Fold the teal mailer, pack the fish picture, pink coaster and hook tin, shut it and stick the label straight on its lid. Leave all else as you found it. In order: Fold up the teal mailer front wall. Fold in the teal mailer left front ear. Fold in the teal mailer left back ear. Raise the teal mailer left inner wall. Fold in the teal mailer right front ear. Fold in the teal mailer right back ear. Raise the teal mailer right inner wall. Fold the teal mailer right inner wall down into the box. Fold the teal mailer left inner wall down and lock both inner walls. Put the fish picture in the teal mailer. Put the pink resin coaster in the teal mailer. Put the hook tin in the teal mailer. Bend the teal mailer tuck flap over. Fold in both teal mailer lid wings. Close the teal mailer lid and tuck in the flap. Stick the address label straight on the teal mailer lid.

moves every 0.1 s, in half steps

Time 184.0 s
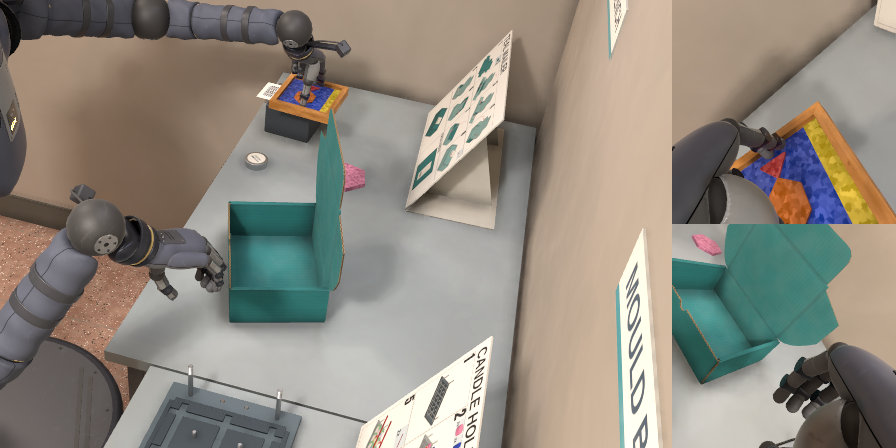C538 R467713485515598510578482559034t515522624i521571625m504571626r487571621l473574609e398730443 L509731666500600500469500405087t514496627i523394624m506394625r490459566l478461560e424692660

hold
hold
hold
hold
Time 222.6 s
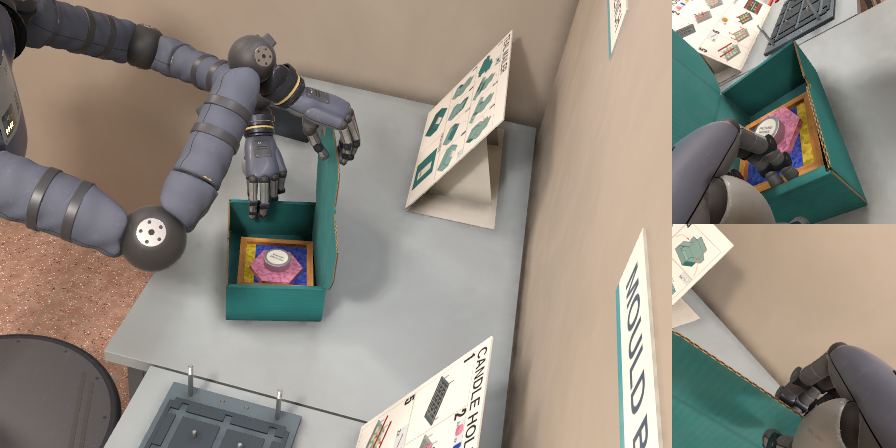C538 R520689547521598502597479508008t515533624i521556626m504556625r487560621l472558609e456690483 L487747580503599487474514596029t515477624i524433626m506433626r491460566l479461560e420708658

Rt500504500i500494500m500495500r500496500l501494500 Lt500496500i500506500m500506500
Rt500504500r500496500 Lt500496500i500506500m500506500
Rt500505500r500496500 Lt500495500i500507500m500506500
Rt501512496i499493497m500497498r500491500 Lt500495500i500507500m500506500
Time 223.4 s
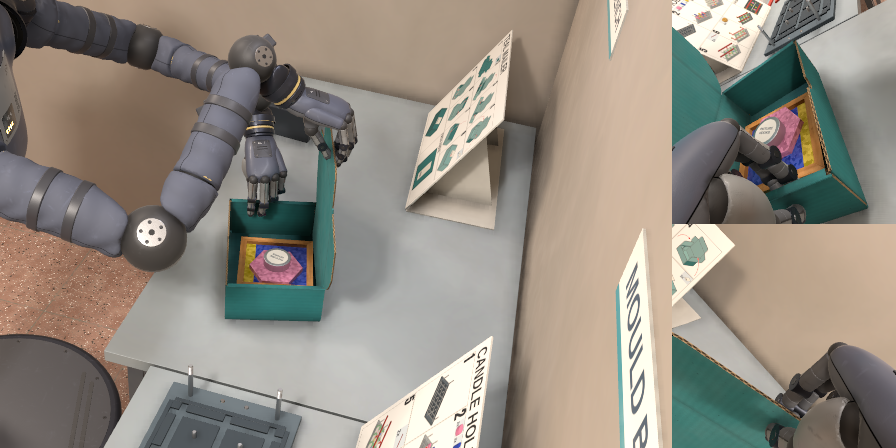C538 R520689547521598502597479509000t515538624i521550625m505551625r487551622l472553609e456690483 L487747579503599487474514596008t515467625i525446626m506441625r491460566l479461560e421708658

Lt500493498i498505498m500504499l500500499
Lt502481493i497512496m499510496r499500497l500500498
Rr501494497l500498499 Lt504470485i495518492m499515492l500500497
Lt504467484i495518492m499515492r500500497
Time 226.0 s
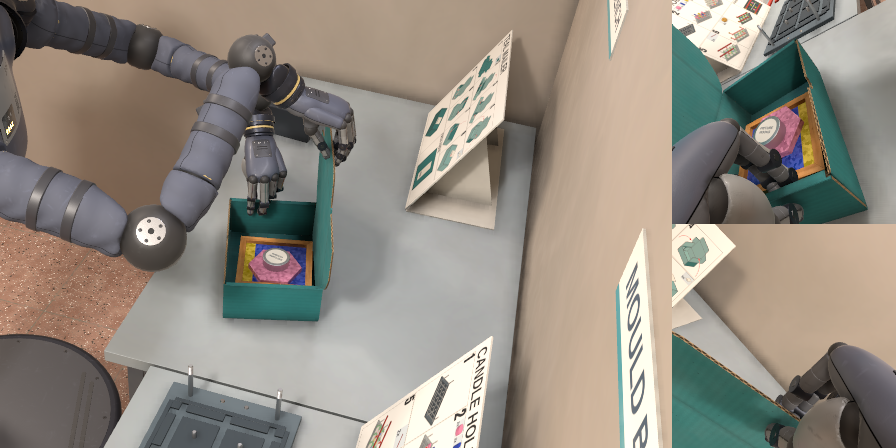C538 R519689547522598502597478509000t515538624i520550625m504550625r487550622l472552609e457690482 L487747580503599487474514596004t514465624i524449626m505444625r490458556l478458551e420708658

R453504496503502470500
R447508494503502465500
R451510496503500465500 Li494519490r500499499
R458512498503500465500
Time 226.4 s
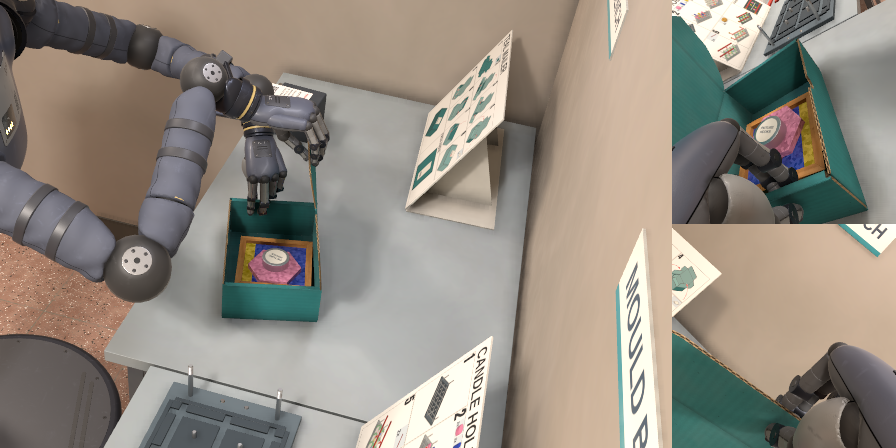C538 R510690546546589504588454508000t515538624i520550625m504550625r487550622l473552609e452697474 L487747580503599487474514596004t514465624i524449626m505444625r490457556l478458551e421708658

R465514499503502465500t503532484i499483492m500493496r502493496l500498499
R469516498503502465500
R473520497503502465500
R477522499503502465500
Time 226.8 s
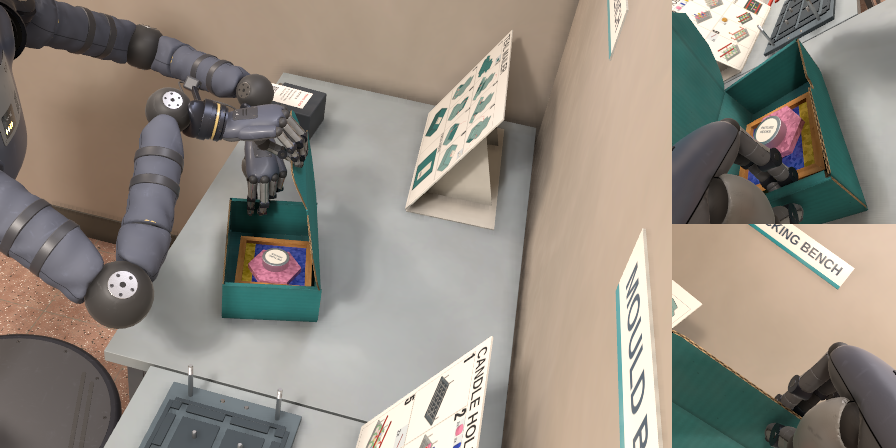C538 R504691546567574506573432507000t515538624i521550625m504550625r487550622l472553609e447705468 L487747580503599487474514596004t514465624i525449626m505444625r490457556l478458550e421708658

R483524499503502465500e473532476
R489528499503502465500e473530479
R493530498503502465500
R499534499505502466500
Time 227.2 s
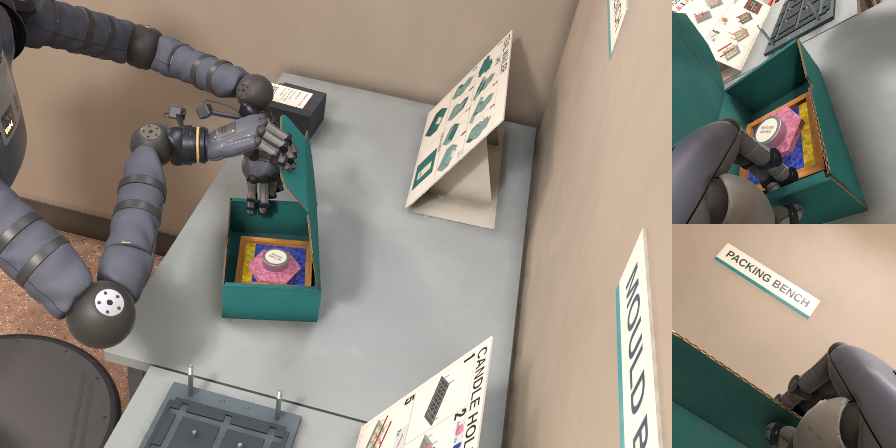C538 R501694546584553508553415505000t515538624i522550625m504550625r487550622l472553609e442711463 L487747580503599487474514596004t514465624i525449626m505444625r490457556l478458550e421708658

R504536499505502466500
R508538500503502468500
R511538501502502466500 Lt508466483i494520490
R516540499503500465500e482522500
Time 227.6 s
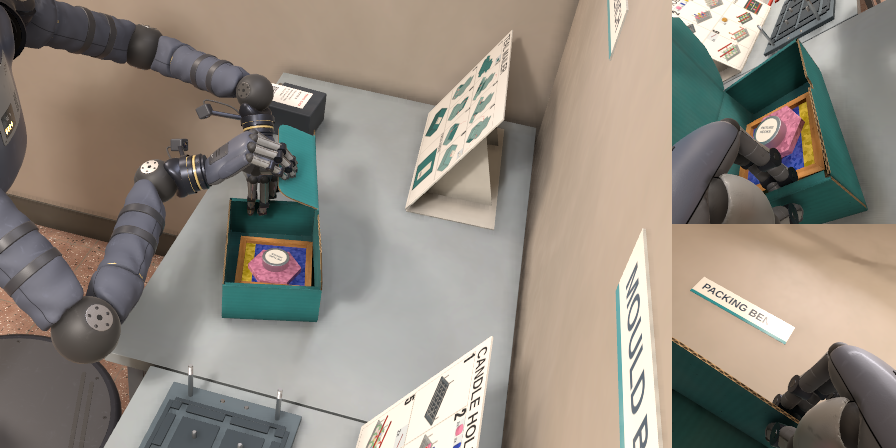C538 R502698546595530508530405503000t515538624i522550625m504550625r487550621l472551609e436717461 L487747580503599487474514596004t514465624i524448626m505444625r490457556l478458550e421708658

R520544501505500466500e488520505
R525550501505500469500e491520514
R528556502503500473500e495522521
R530558503501500480500e497518524
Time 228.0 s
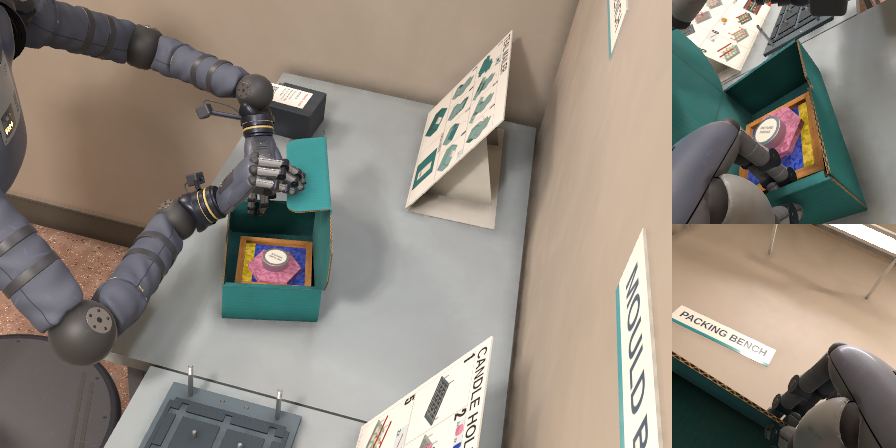C538 R507705546599506509506400501000t515538624i522551626m503552625r487550621l473550608e434721463 L487747580503599487474514596004t514465624i523448626m505444625r490457556l478458550e421708658

R527558503501500489500e499514523
R520548504
Rt504532484i497479490m502488494r502494497
R507528502
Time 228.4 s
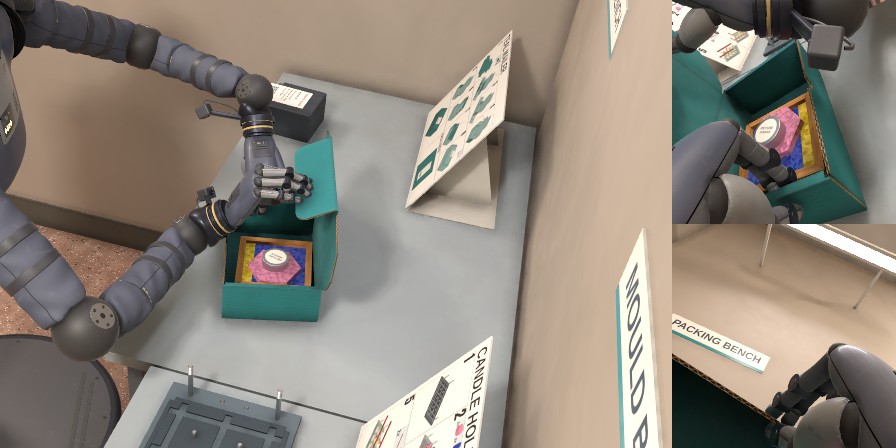C538 R509708546600499508499400500000t516539623i522554627m505555626r487553622l473550608e435722466 L487747579503599487474514596004t514465624i523448626m505444625r490457556l478458550e421708658

hold
Rt502524489i498483493m500490495r500495498 Lt506474489i497515493m501511494
R500522503t501508497i499494498m499496498r500498499 Lt502491497i499505498m500504498
R494518502t500499500i499500500m499500500r500501500l500501500 Lt500501500i499499500m499499500
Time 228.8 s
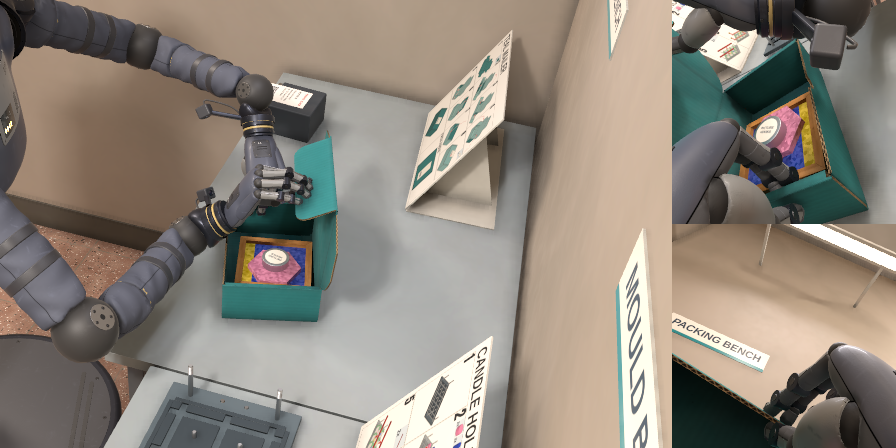C538 R509709546600500508500400500003t516538624i523555627m505557627r487555623l473550608e435722466 L487747579503599487474514596006t514466624i524448626m506444625r490457556l478458550e421708658

R489510502t499498500i499501500m500502500r500502500l500502500 Lt499502500i499498500m499498500
R489500502498500510500t500497500i499503500m500502500r500502499l500504500 Lt500502500i499497500m499497500
R486492499498500510500t500497499i499502499m500503499r500503499l499505500 Lt500503500i499496500m500496500
R482488498500500508500t500489500i499508497m500509498r500511500l499514501 Lt501510500i499484500m500488500r500502504l500502504
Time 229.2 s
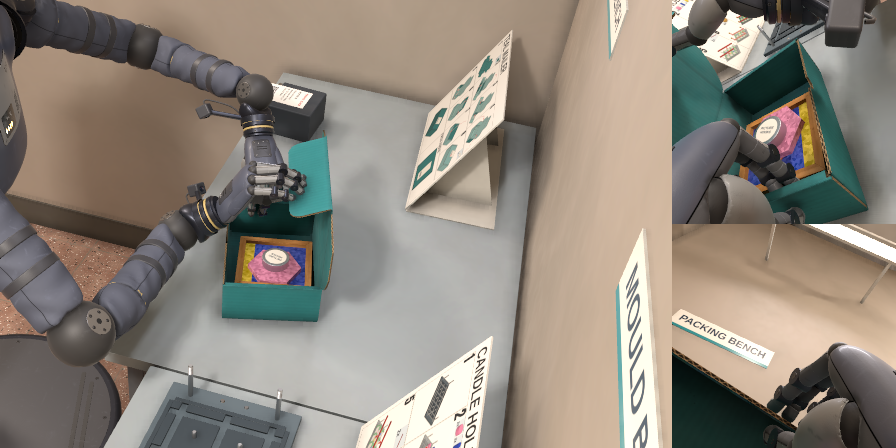C538 R506708546599506509506400501011t516534623i522561627m505561626r487559622l472555608e433723464 L487747580503599487474514596014t514470624i523443626m505439625r490457556l478458551e420708658

R479484497501500510500t499483501i499519497m500516499r500520499l500522501 Lt501513500i500483500m501485500l500501503
R476480497499500514500t499487501i499519496m499514498r500520498 Lt501509500i501485499m501489500r500502507l501502505
R470472497497502521500i498515497m499513498r501509499l501510500 Lm501495500r500500504l501501503
R464466492498500528500i499501500m499504499r501500500l500504500 L500496500r500500502
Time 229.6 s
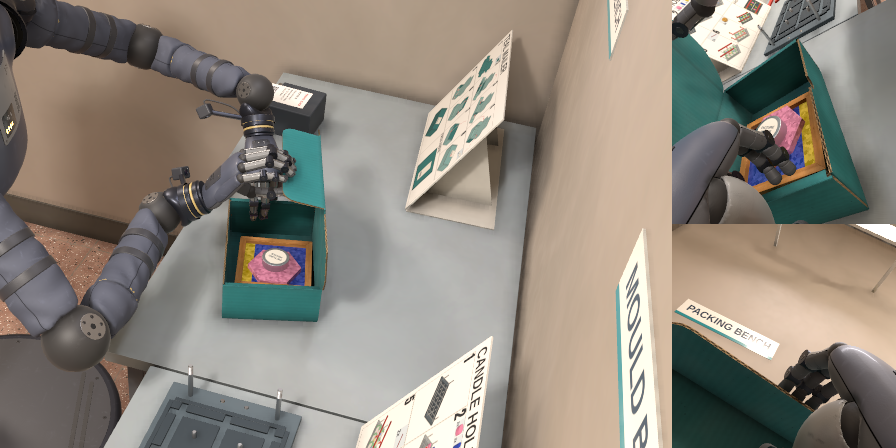C538 R500703546598518509518402501045t515520624i520581623m504579624r488578621l473576609e432722462 L487747580503599487474514596040t515481624i524426625m506426625r490459563l478461556e420708658

R462462478501496540500i500495502m500498501r500496501e499476466 L500470500r500500502l500500502
R467464457501490550500i501493502m500495501r500497500e498458443 L500444500r500501503
R482474428505482554500e480436408 L500430500r500500502l500500502
R496488405511476554500e453408378 L499430501499496501500r500500502
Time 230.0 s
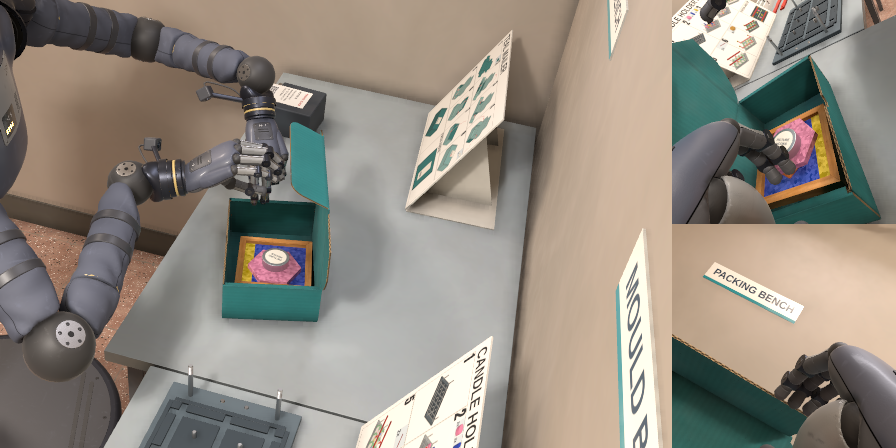C538 R494698535584551518551414503040t515519624i521574625m504575625r488575621l472577610e430714449 L488736580503599487474514595041t515481624i524425625m506426625r490460565l478461558e422705659

R506494393515476556500e431386368 L502438517495480510500l501500502
R512496396516476558500e418378383 L503448537493464519500
R522500411521478556500e423390413 L505462551490452525500
R536504423524480554500e440412444 L507472553489450526500
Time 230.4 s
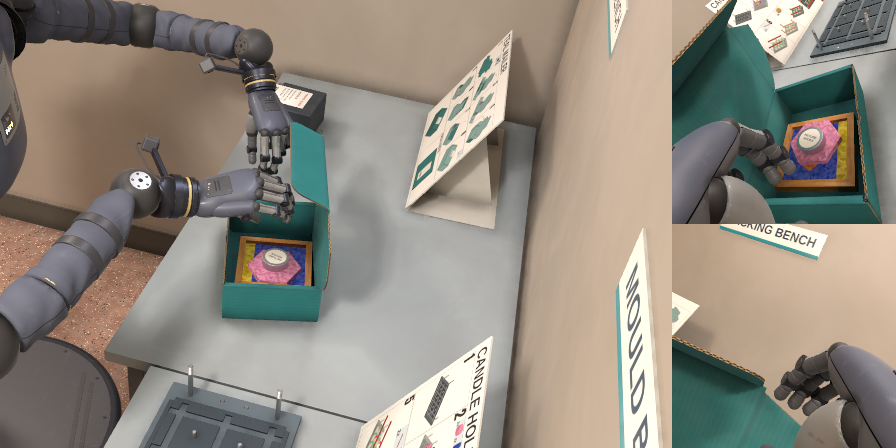C538 R497699515553575539580441505040t515519624i521574625m504574625r488575621l472577610e415690425 L488726587494598480447514584041t515481624i524425625m506426625r490460566l479461560e420699665

R549508438526482547500e468442473 L507480550489452526500
R557508449529486541500e493468493 L507480544489456523500
R560512460529490539500e514482504 L506480540490458522500
R562512464529492539500e526498511 L510480539489458521500
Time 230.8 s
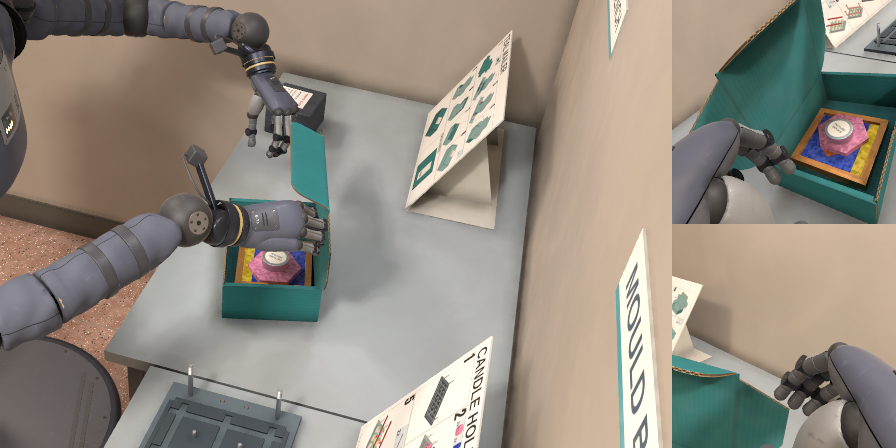C538 R508701505525577558594466504040t515519624i521574625m504574625r488575621l472577610e412681422 L489721596485594469421508561041t515481624i524425625m506426625r490460566l479461560e414697670

R564512467528492537500e538518522 L515478541488460519500
R567514467529490539500e552532534 L523474538482460519500
R573520462533488543500 L538472533475456517500
R566518466532488539500 L553468530468454515500
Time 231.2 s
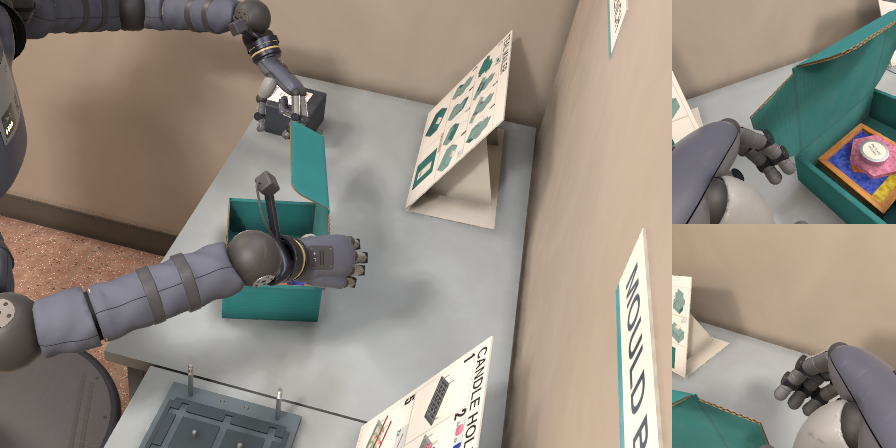C538 R521704498498566575600495507040t515519624i521574625m504574625r488575621l472577610e423687429 L495715603486586450405504532041t515481624i524425625m506426625r490460566l479461560e411695673

R539510481519494521500 L566464527462454512500e504496499
R512502495505498506500 L574460523458454507500e507502493
L574458523457452506500
L564466518463458506500
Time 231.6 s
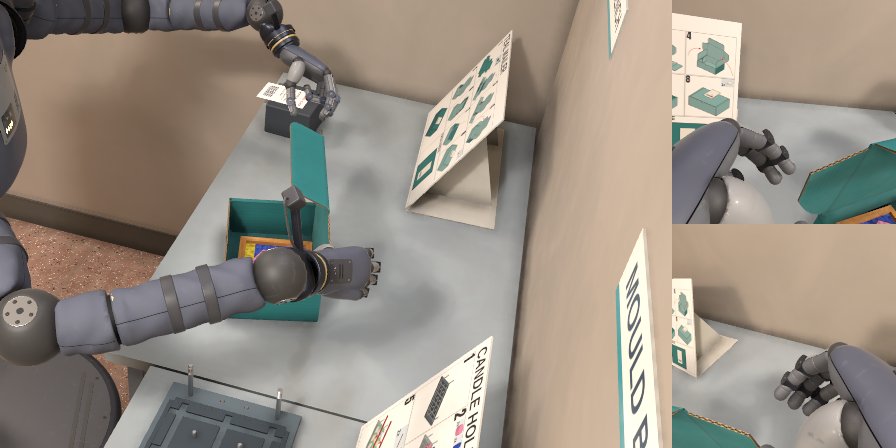C538 R524704497493561579600500509040t515519624i521574625m504574625r488575621l472577610e428689434 L511706607502566425400501498041t515481624i524425625m506426625r490460566l479461560e413695672

L539482511479476503500
L514494501493492501500
hold
L497500500
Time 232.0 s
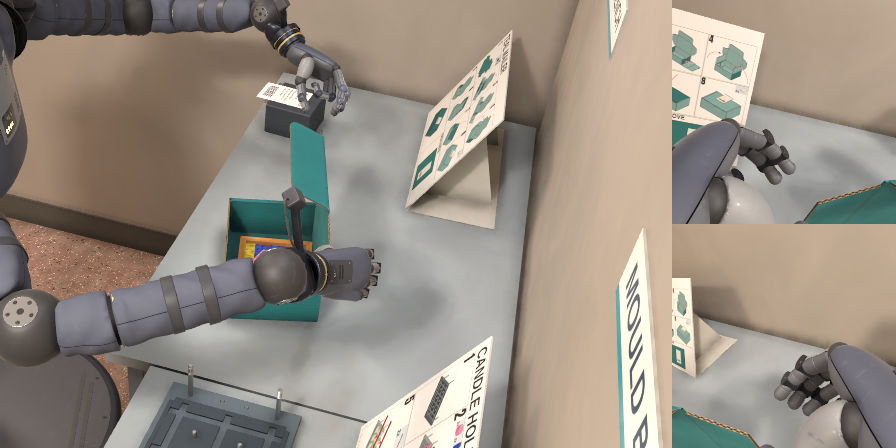C538 R524704497493562578600500509040t515519624i521574625m504574625r488575621l472577610e428689433 L515704608507561421400500491041t515481624i524425625m506426625r490460566l479461560e414696671

hold
hold
R501502499
hold
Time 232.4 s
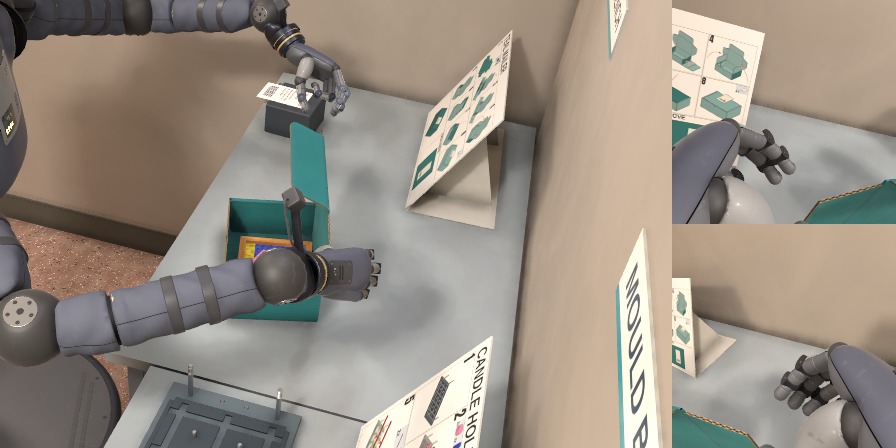C538 R524704497493562578600500509040t515519624i521574625m504574625r488575621l472577610e428689433 L515704608507561421400500491041t515481624i524425625m506426625r490460566l479461560e414696671

hold
R496514520500502500500 L501516480
R491530538 L504532462500502500500
R489538548500502500500 L503538452
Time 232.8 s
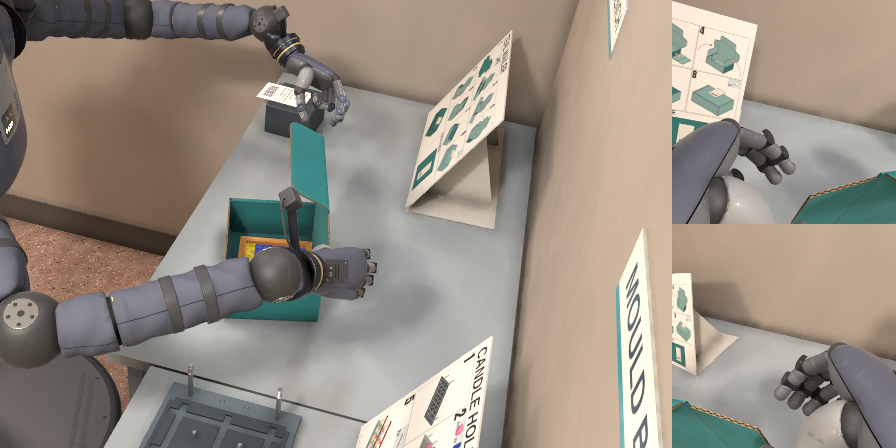C538 R523708502494562579600500508040t515519624i521574625m504574625r488575621l472577610e428690434 L515709603506562421400500492041t515481624i524425625m506426625r490460566l479461560e415698669

R490536546 L504534453500502500500
R490536546500502500500 L504536453
R489532542500504500500 L504534456500502500500
R491522526 L503522473
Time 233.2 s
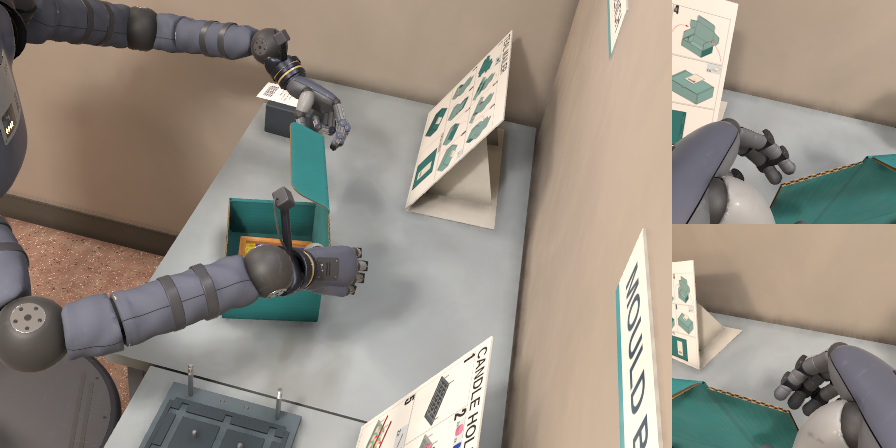C538 R521716511495562579600500506040t515519624i521574625m504574625r488575621l472577610e428693435 L516716593505562421400500494041t515481624i524425625m506426625r490460566l479461560e418702665

hold
hold
L499498501
hold
hold
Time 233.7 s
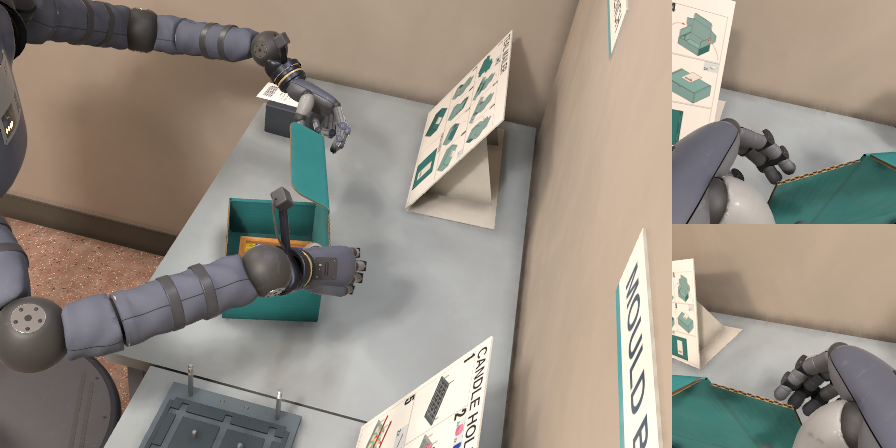C538 R521716511495562579600500506040t515519624i521574625m504574625r488575621l472577610e428693435 L516716593505562421400500494041t515481624i524425625m506426625r490460566l479461560e418702665

L500498500
hold
L500498500
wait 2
Rt500504500i500497500m500496500r500496500l500497500 Lt500496500i500503500m500504500
Ri500496500r500495500l500496500 Lt500495500i500504500m500505500
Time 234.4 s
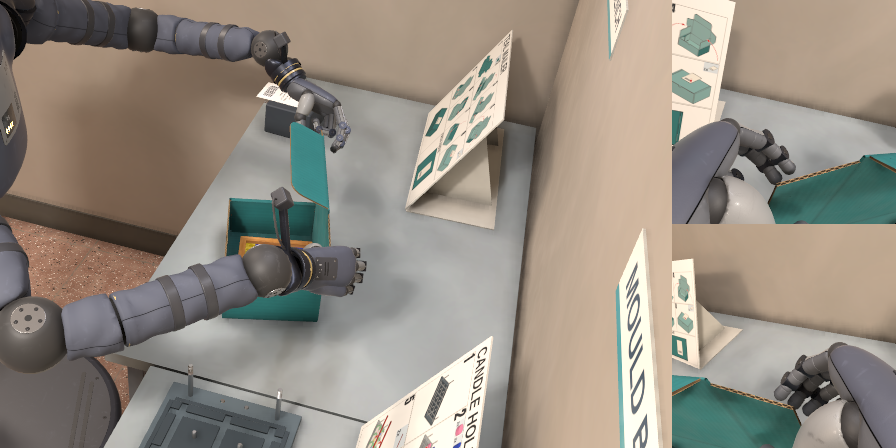C538 R521716511495562579600500506038t515520624i521573625m504573625r488574621l472577610e428693435 L516716593505562421400500494039t515480624i524426625m506427625r490460566l479461560e418702665

Rt500504500i500496500m500496500r500495500 Lt500495500m500505500
Rt500504500i500496500m500496500r500495500l500496500 Lt500496500i500504500m500505500
Rt500504500i500496500m500496500r500495500l500496500 Lt500496500i500504500m500505500
Rt500505500i500496500m500496500r500495500l500496500 Lt500496500m500505500
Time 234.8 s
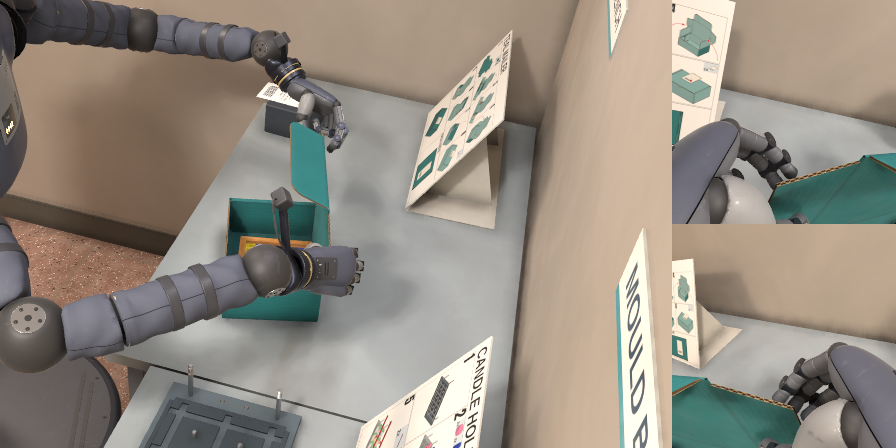C538 R521716511495562579600500506028t515525624i521568625m504568625r488567621l472571610e428693435 L516716593505562421400500494027t515474624i524431625m506434625r490460566l479461560e418702664

Rt500505500i500496500m500496500r500495500l500495500 Lt500496500i500504500m500505500
Rt500505500i500496500m500496500r500495500l500495500 Lt500496500m500505500
Rt500504500i500496500m500496500r500495500l500494500 Lt500496500i500504500m501505500
Rt500505500i500496500m500496500r500495500l500494500 Lt500496500i500504500m501505500
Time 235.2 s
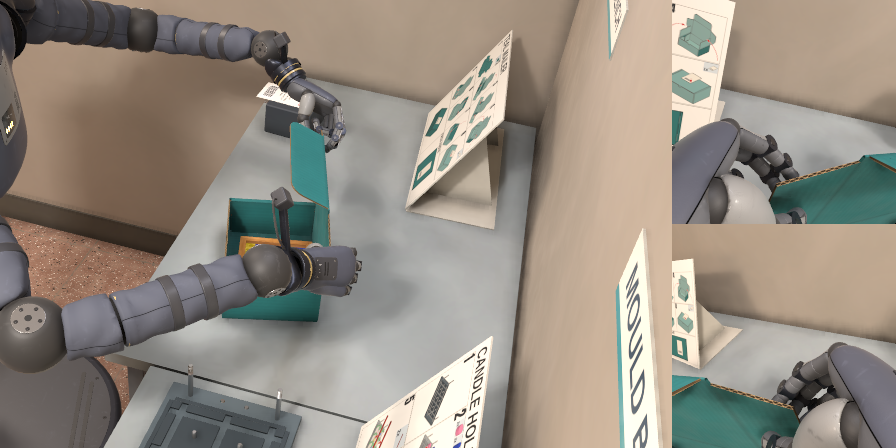C538 R521716511495562579600500506017t515531625i521563625m504563625r488561621l472565610e428693435 L516716593505562421400500494017t515469624i524436625m506440625r490460566l479461560e418702664

Rt500505500i500496500m500496500r500495500l500494500 Lt500495500i500504500m500505500
Rt500505500i500496500m500495500r500495500l500494500 Lt500495500i500504500m500505500
Rt500505500i500496500m500495500r500495500l500494500 Lt500495500i500504500m500505500
Rt500505500i500496500m500495500r500495500l500494500 Lt500495500i500504500m500505500
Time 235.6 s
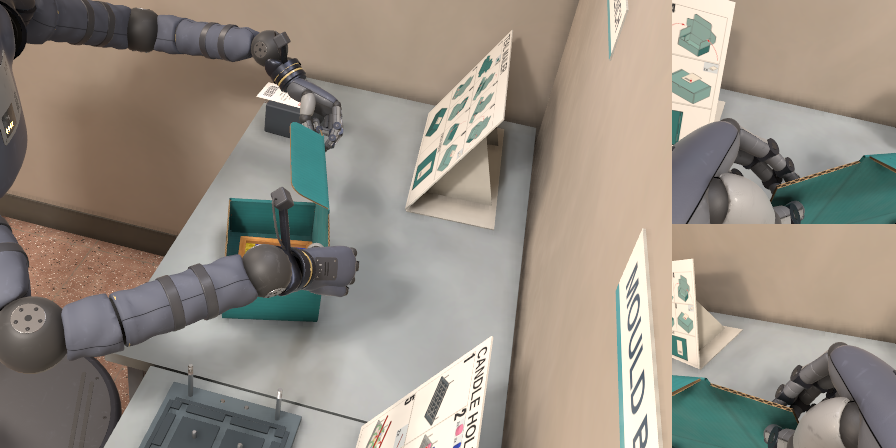C538 R521716511495562579600500506005t515537625i521558625m504557625r488554622l472557610e428693435 L516716593505562421400500494005t515464625i524441625m507446626r490460566l479461560e418702664

Rt500505500i500496500m500495500 Lt500495500i500504501
Rt500500499i500495500m500495500r500500499 Lt500500499i500504500m500500499
Rt500500499i500495500m500499500r500501499 Lt500501499i500506500
Rt500507498i500500499r500499500l500498500 Lt500495498i500502499m499504498
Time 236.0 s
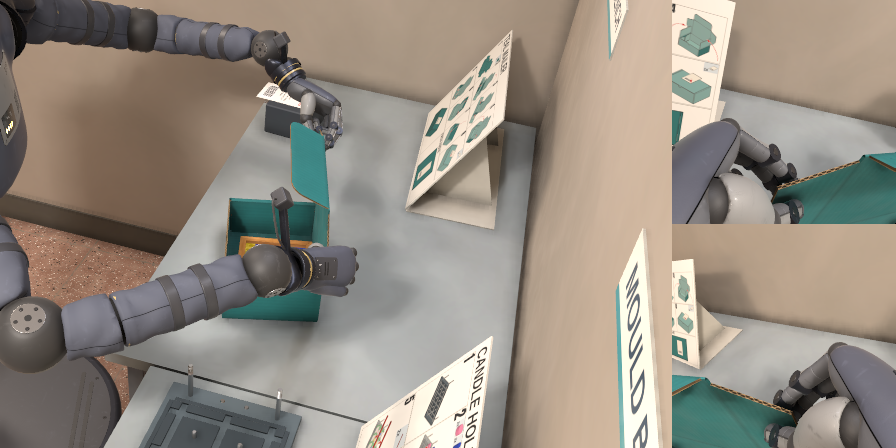C538 R521716511495562579600500506001t515537625i521553626m504553626r487553621l472553610e428693435 L516716593505562421400500494002t515463624i524446626m507446626r490460566l479461560e418702665

Rt501513497i499499499m500499499r500499500 Lt500489498i499502499m499506499r500500498l500500498
Rt501516495i499497498m500497498 Lt501485496i499503498m499507498r500500497
Ri499494498r500497499 Li499505498m500508497r500500497l501500497
Rt501512496m501495498 Lm500508496r500500497
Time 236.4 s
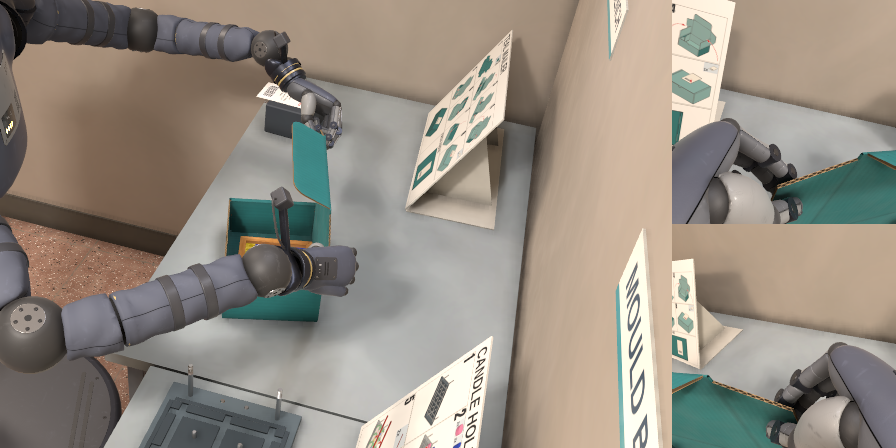C538 R521716511495562579600500506000t515541624i521554625m504554625r487554622l472551610e428693435 L516716593505562421400500494000t515460625i524446625m507447626r490460563l479461557e418702664

Lt501488496r500500497l501500497
R500500500 Li498505498r500500497
Rr501497499
Lr500499497l500500498
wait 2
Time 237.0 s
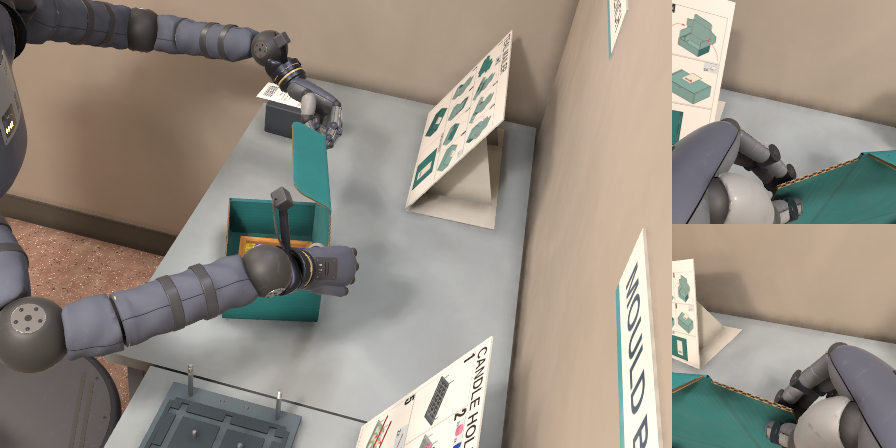C538 R521716511495562579600500506000t515540625i520554625m504554626r487553622l472551610e428693435 L516716593505562421400500494000t515460625i523446625m507447626r490459558l479461553e418702665

Lr500499498l500499498
hold
hold
Lr499499499l500499499
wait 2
R493502501500516500500 L490500498500484500500
R483502502499530501500 L483500496500470500500
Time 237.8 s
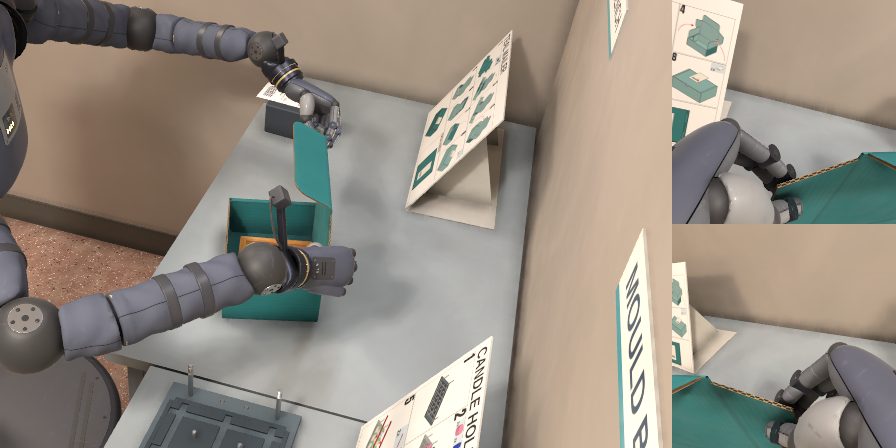C538 R521716511501562579600500499000t515540625i520554625m504554626r487553622l472551610e427692434 L516716593511562422401500486000t515460625i523446625m507447626r490458556l478459551e417702665

R476502503499536501500 L476500494500464500500e478500520
R477502504501538501500 L478500493500464500500e482510510
R478502506501538501500 L481500490499462501500i500504498m498509495r500499500l500499500e489520499
R478502509501538501500i500496498r501495498 L481500488499462501500
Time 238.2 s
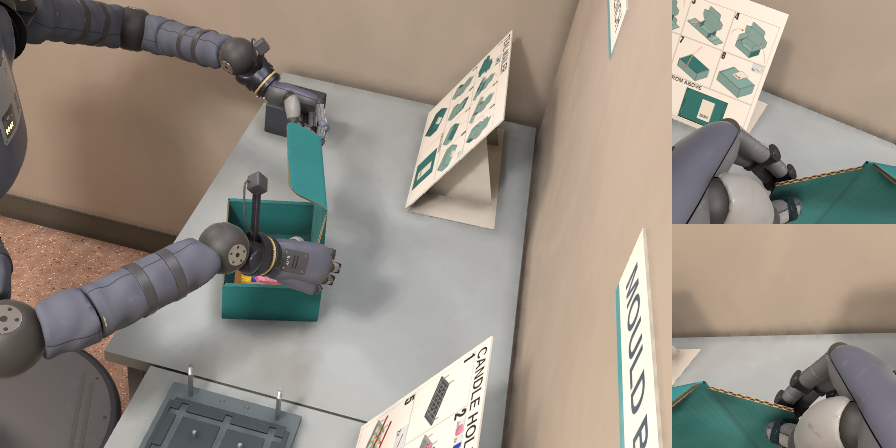C538 R517716511522562575596500472000t515540625i520553625m504554626r487555623l472551610e422690429 L512716592531562428408500460000t514460624i524447625m506446626r490457556l478458551e413704668

R478502511500538500500 L481500485500462500500
R479502513501538499500e504522510 L480500483500462500500i499503499
R481500514503538500500 L480500480499462501500
R479502519501538501500 L482502476499464501500
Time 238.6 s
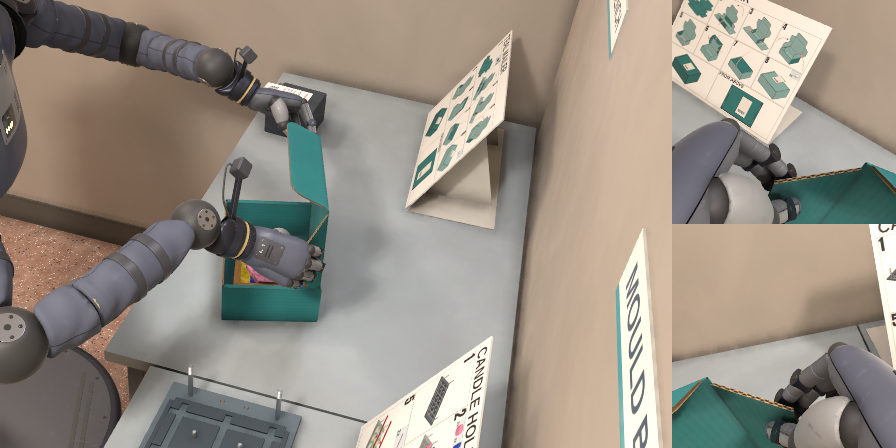C538 R513716513542562566585499447000t515540625i521554625m504554626r488553622l472551610e422694431 L508716591550562439423500436000t514459624i524446625m506445627r490457556l478458551e414710663

R474502525500538500500 L478504469499464499500
R471504534501538499500 L473504460500464497500
R469506544502536496500 L475506450499464496500
R472508549502532496500 L479508444499466496500e537530421
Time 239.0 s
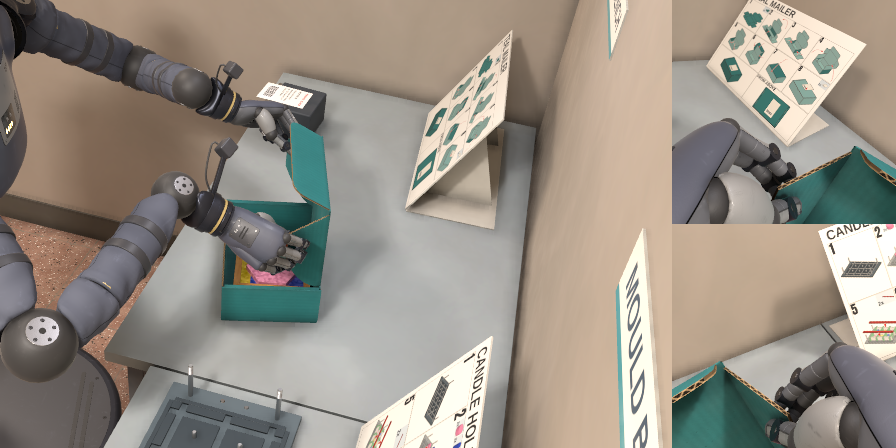C538 R508716519560560553567498426000t516541625i521557626m504554626r488550621l472551610e428703439 L504716584566559455442502418000t515460624i524445625m505448625r490457556l478458551e419718652

R478510557502528496500t499510497r500501500 L485510438499472496500e537522419
R482512561503524495500 L491512439500476494500e532520421
R474524552504512486500 L482522449499486487500e507524448
R463538533503502479500 L468536461500498479500t497488496e481532485
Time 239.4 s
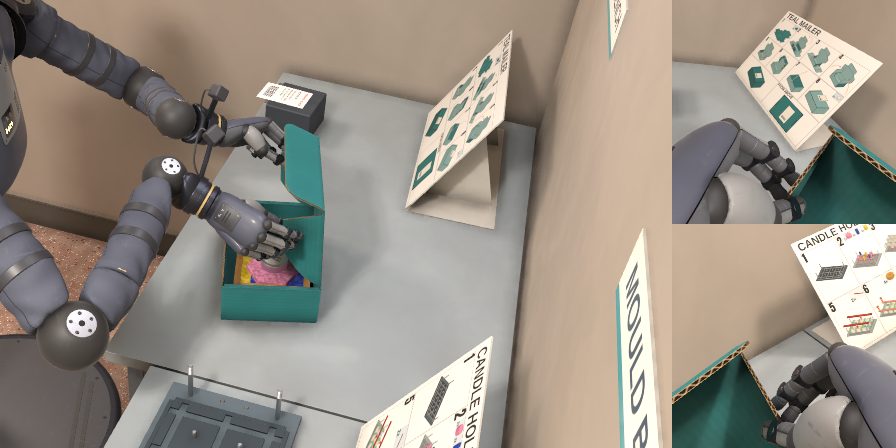C538 R503718526574552542553493415008t519539625i521565627m504559628r488551621l473551610e435711452 L500718576579552468458507409005t518461625i524438627m506445627r490457556l478458551e424722638

R455548519503492476500t495512496e469530490 L460546474501508475500e462534512
R458552510500488476500e462524475 L461550484503514476500t498486495i498513496m500511495e454530527
R464554502499484477500e455516468 L466554492504516478500e453522537
R470558497500482479500e454512466 L470556497505518479500e454516541
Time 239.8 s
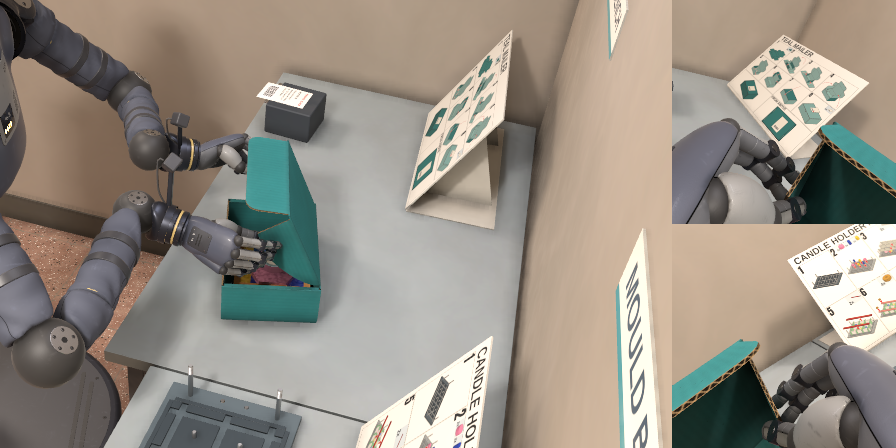C538 R495725526581537545554482418008t517539625i521566628m504558627r488551621l472551610e427716448 L492725576587536465457518411006t518461625i525437627m506444627r490457556l478458551e415728643

R475558490498484480500 L474556504504516480500e455512540
R480556486498488483500e455516476 L478554509504512483500e460508533
R491540492499492490500e467514487 L488538505503510492500
L497520500501506499500t503487496
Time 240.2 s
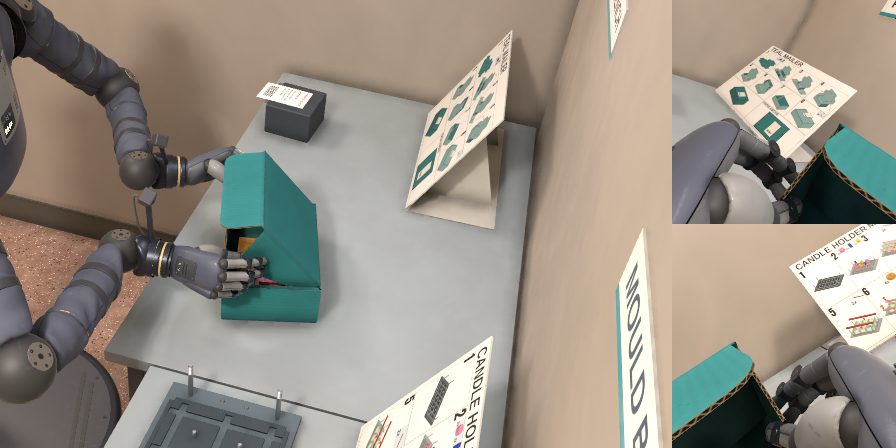C538 R491732523583526549555475420006t514539625i521563627m504557627r488551621l472551610e419719443 L488732578588527461455525414004t515460624i525439627m506444627r490457556l478458551e408730649

R503510503
hold
hold
Rt500508497i500489497m500494497 Lt504487496
Rt500503499i500496499m500498499
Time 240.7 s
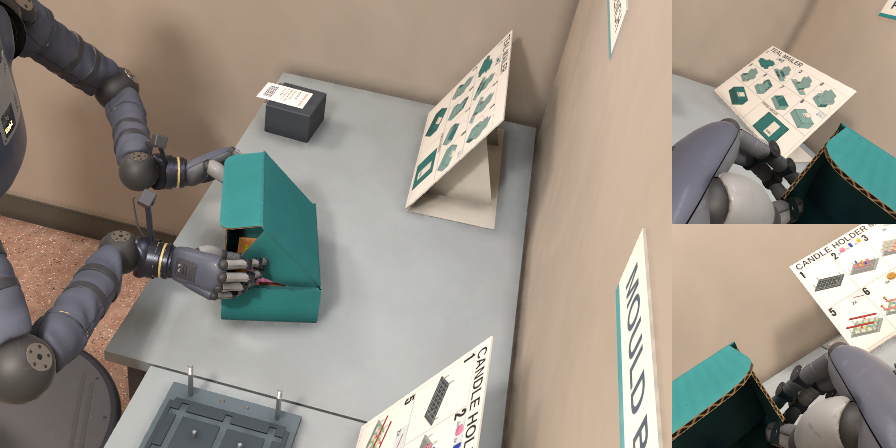C538 R491732523583526549555475421006t515539625i522563627m504557627r488551621l472551610e418719443 L488732578588526461455525414004t516461625i525439627m506444627r490457556l478458551e407730649

Rt500499500i500501500m500501500r500501500l500501500
Rt499498500i499502500m500503500r500503500l500503500
Rt499497500i499502499m500504500r500504500l500504500
Rt499496500i499503499m500505500r500505500l500505500
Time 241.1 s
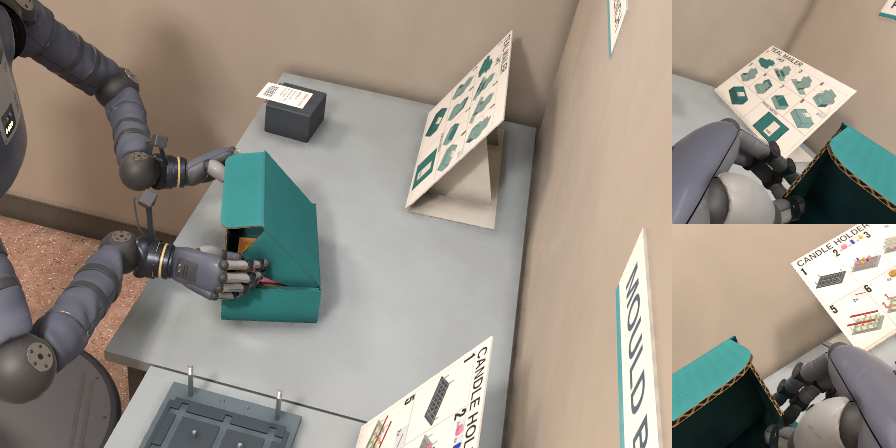C538 R491733523582527550556475421013t514536625i521568627m504560627r488554621l473555610e418719443 L488733578588526461455525414003t518460625i525440627m506445627r490457556l478458551e407730649

Rt500489499i500507498m500510499r500512500l500515500
Rt501482500i500514498m500515499r500516501l500518500
Rt501478499i500521497m500514499r500519501l500523500
Ri499518497m500510499r500513501l500517499 Lt503488496m499512495
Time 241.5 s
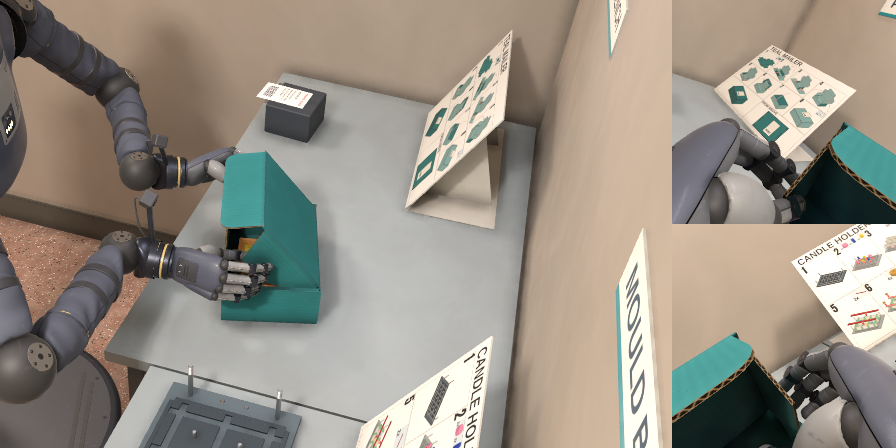C538 R491733523582528550557475421051t515516625i521587624m504576626r488574622l472579610e418719443 L488733578588526461455525414002t519460625i525440627m506445627r490457556l478458551e407730649

Ri500503500m500508499r499512500l500510499
R500500500i500494502m500505500
Ri500492502
Lt499487496i498508498m499509495
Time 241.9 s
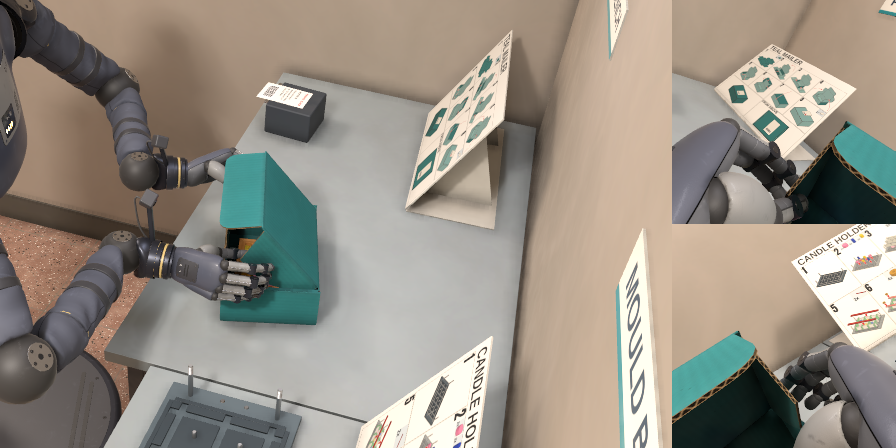C538 R491733523582528550557475421057t515511624i521583625m504582625r487583622l473584609e418719443 L488733578588527461454525414001t521460625i525442626m506447627r490457556l478458551e407730649

hold
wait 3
R497502500
R476506497
R455512492 Lt498487495
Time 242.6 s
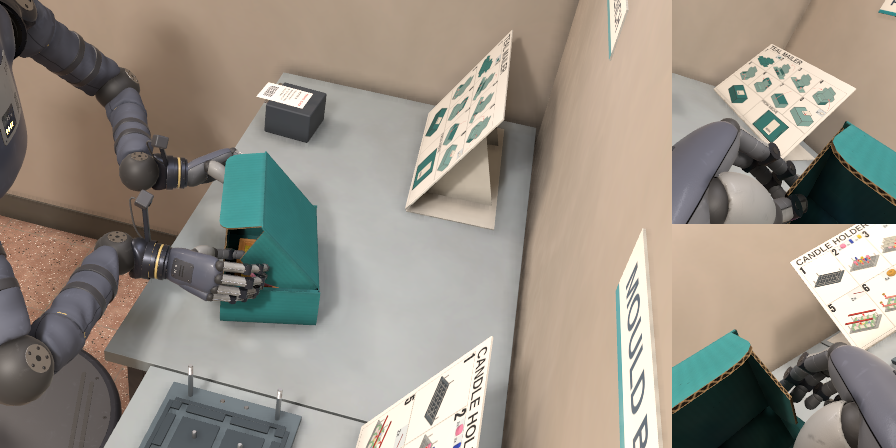C538 R488734523582528550557475421057t515511624i521583626m504582625r487583622l473584609e417720443 L488733578588527461454525414001t520460625i524441627m505447626r490457556l478458551e407730649

R447512480
R454506466
R475494445499498501500e472456450
R496482429494496505500e474428435
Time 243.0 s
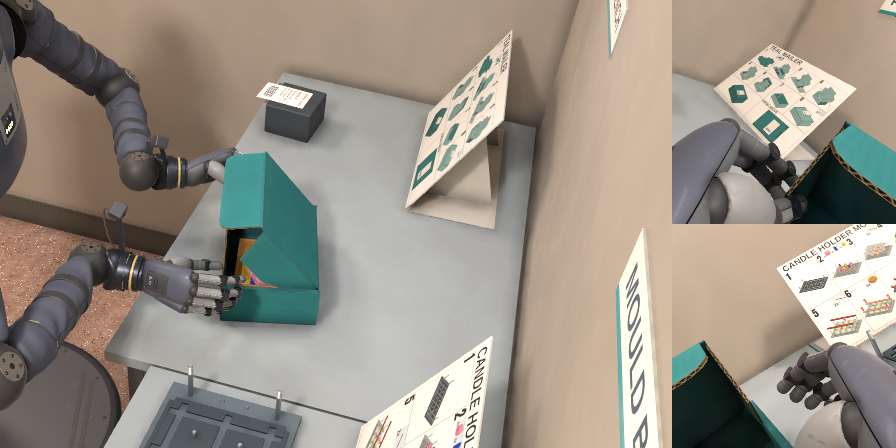C538 R480734514581529551558475422057t515511624i521583626m504582625r487583622l473584609e411716436 L488733578588527461454525414001t520460625i524441627m505447626r490457556l478458551e407730649

R519464437479486516500
R536450460467476526500
R544442480461472532500 Lt497488496
R544444493460470533500
